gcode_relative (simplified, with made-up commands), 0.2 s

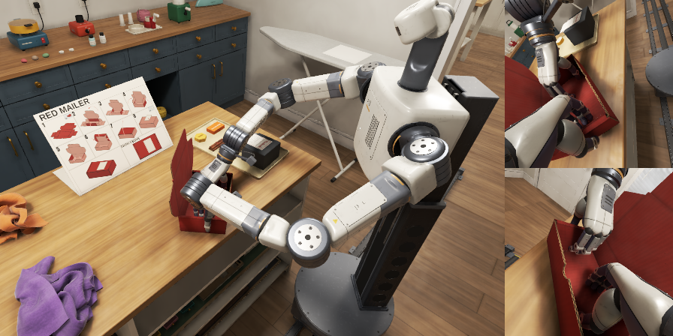R 592 -15 837, 1 1 -100, 74 67 1, 51, tips 14 14 124, 22 80 126, 4 80 125, -12 80 122, -28 82 110. L 599 128 852, 2 17 -98, 6 98 17, 30, tips 15 -28 125, 21 -73 125, 4 -72 126, -13 -67 123, -28 -64 109. Base. Camera 512 856 1683, -4 -77 -63, -100 1 5

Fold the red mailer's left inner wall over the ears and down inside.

T1 G91 G1 X0.0 Y0.0 Z0.0 A0.0 B0.0 C0.0 S32.9
T2 G91 G1 X0.1 Y3.2 Z0.5 A0.0 B0.0 C0.0 S18.7
T2 M100 (thumb) 0.9 -7.7 -1.0
T2 M100 (index) 0.0 4.7 -0.6
T2 M100 (middle) 0.0 3.8 -0.1
T2 M100 (ring) 0.0 2.4 0.9
T2 M100 (little) 0.0 1.2 0.0
